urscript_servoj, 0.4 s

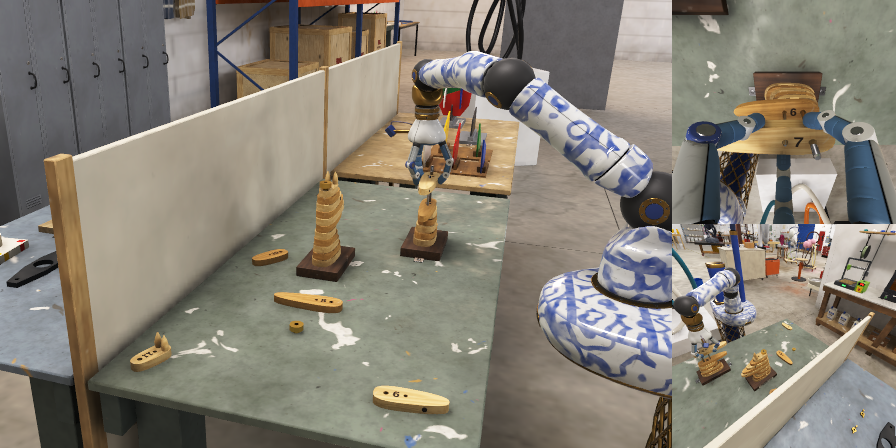R joints 10 54 -55 64 39 82 63, 515 -340 193, -6 -1 -100, -50 -87 4, 52, tips 0 -33 145, 29 16 146, -31 17 147. Torso joints 576. Base. Camera 310 1185 627, 26 -90 -35, -96 -28 3
servoj([0.1708, 0.9400, -0.9557, 1.1118, 0.6782, 1.4360, 1.0947])
rq_move(162)
set_thumb([0.000, -0.033, 0.145])
set_index([0.029, 0.016, 0.146])
set_middle([-0.031, 0.017, 0.147])
set_torso([0.576])
set_base([0.000, 0.000, 0.0000])

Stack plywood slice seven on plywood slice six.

servoj([0.1641, 0.9861, -0.9185, 1.1904, 0.7034, 1.3230, 1.0717])
rq_move(189)
set_thumb([0.000, -0.029, 0.144])
set_index([0.020, 0.017, 0.144])
set_middle([-0.016, 0.010, 0.143])
